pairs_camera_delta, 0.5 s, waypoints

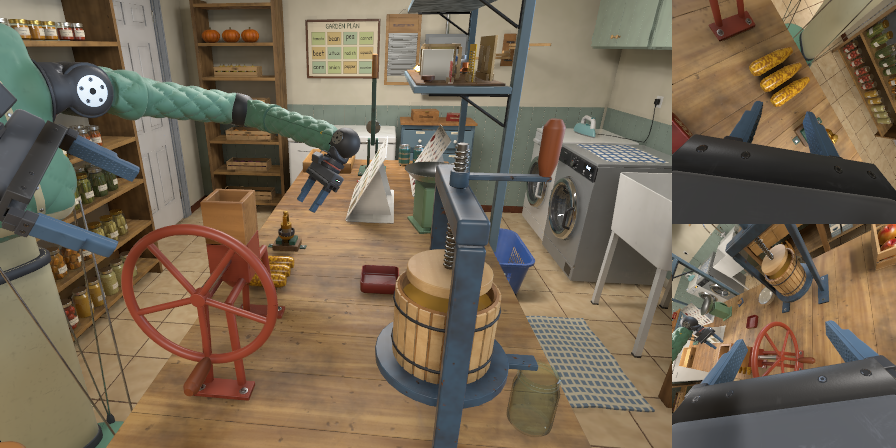R -250 -22 478, 73 39 56, 12 73 -67, 110. L -85 -63 1259, -54 83 15, -58 -50 64, 58. Base. Camera 650, -1 -92 -39

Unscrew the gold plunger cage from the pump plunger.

R: position x=-1 y=+0 z=+0 rotation rx=+0.0 ry=+0.0 rz=-0.1 | L: position x=-49 y=-11 z=+93 rotation rx=-3.4 ry=+36.3 rz=-5.6 | base forward=+0 left=+0 turn_left=-0.1
